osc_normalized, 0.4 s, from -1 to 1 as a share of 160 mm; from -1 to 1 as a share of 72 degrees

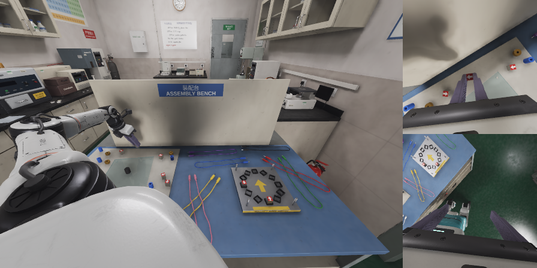R 335 -163 524, 0 0 -100, 0 -100 0, 128. L 195 845 87, 31 20 -93, 51 -86 -1, 19. Base. Head 54 32. Camera 123 72 573, 50 68 -53, 81 -59 0

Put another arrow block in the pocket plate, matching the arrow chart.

[0.000, 0.000, 0.000, 0.000, 0.000, 0.000, -1.00, 0.362, -0.423, 0.183, -0.001, -0.006, -0.113, 1.00, 0.000, 0.000, 0.000, 0.000, 0.000]
